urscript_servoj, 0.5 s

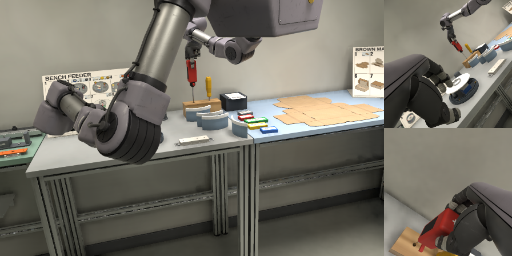R joints 41 15 67 -6 -76 28, 662 -460 263, 0 -1 -100, 82 -58 1, 35, tips 15 19 124, 22 69 126, 5 70 125, -12 43 55, -28 40 51. L joints -7 34 109 96 -60 -67, 430 220 176, 25 -50 -83, -36 74 -56, 40, tips 15 -20 124, 23 -75 125, 5 -74 125, -11 -40 66, -27 -37 59. Torso joints 623. Base. Camera -403 731 503, 63 -70 -34, -75 -66 -6
servoj([0.7208, 0.2654, 1.1744, -0.1041, -1.3303, 0.4906]) # right
rq_move(161) # right
set_thumb([0.015, 0.019, 0.124]) # right
set_index([0.022, 0.069, 0.126]) # right
set_middle([0.005, 0.070, 0.125]) # right
set_ring([-0.012, 0.043, 0.055]) # right
set_little([-0.028, 0.040, 0.051]) # right
servoj([-0.1149, 0.5944, 1.9046, 1.6732, -1.0406, -1.1608]) # left
rq_move(149) # left
set_thumb([0.015, -0.020, 0.124]) # left
set_index([0.023, -0.075, 0.125]) # left
set_middle([0.005, -0.074, 0.125]) # left
set_ring([-0.011, -0.040, 0.066]) # left
set_little([-0.027, -0.037, 0.059]) # left
set_torso([0.623])
set_base([0.000, 0.000, 0.0000])

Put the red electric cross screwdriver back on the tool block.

servoj([0.6866, 0.2550, 1.0880, -0.1181, -1.2127, 0.5173]) # right
rq_move(201) # right
set_thumb([0.019, 0.060, 0.108]) # right
set_index([0.021, 0.048, 0.119]) # right
set_middle([0.005, 0.049, 0.115]) # right
set_ring([-0.012, 0.042, 0.056]) # right
set_little([-0.027, 0.040, 0.051]) # right
servoj([-0.1141, 0.5922, 1.9052, 1.6696, -1.0416, -1.1589]) # left
rq_move(150) # left
set_thumb([0.015, -0.019, 0.124]) # left
set_ring([-0.012, -0.040, 0.065]) # left
set_little([-0.027, -0.038, 0.059]) # left
set_base([0.000, 0.000, -0.0001])
